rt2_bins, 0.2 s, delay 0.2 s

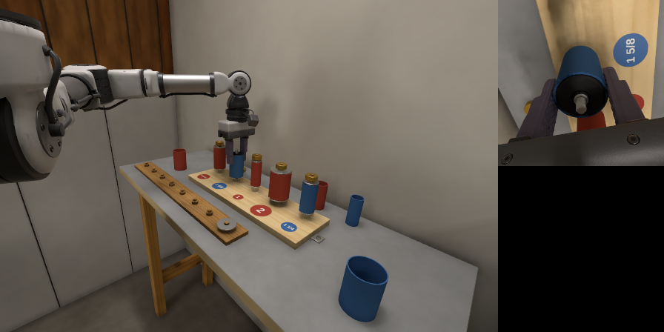R 751 -35 94, 0 -1 -100, -94 35 0, 45. Base. Camera 137 -335 327, 86 36 -35, 40 -92 4

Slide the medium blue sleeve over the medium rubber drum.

0 128 128 128 128 128 128 116 128 128 128
